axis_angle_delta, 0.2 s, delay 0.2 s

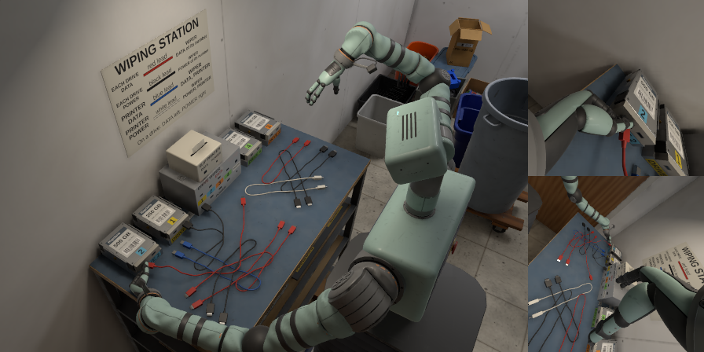R 419 -309 364, 16 -8 -98, 42 91 0, 81, tips 13 -10 103, 18 89 104, 3 90 105. L 645 318 34, 44 -89 -9, -72 -41 55, 0, tips 27 -32 105, 14 -41 105, 6 -38 53. Base. Camera -30 704 1132, 39 -58 -71, -84 -55 0

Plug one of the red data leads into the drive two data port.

right position: 0.2 0.1 -0.1; rotation: -0.69 0.72 -0.01 0.1; thumb: 0.0 0.0 0.0
left position: -1.3 0.2 0.2; rotation: 0.94 -0.03 0.33 0.3; thumb: -0.9 -2.0 -0.7; index: 0.3 1.4 -0.6; middle: 0.0 0.0 0.0
base: 0.0 0.0 0.0
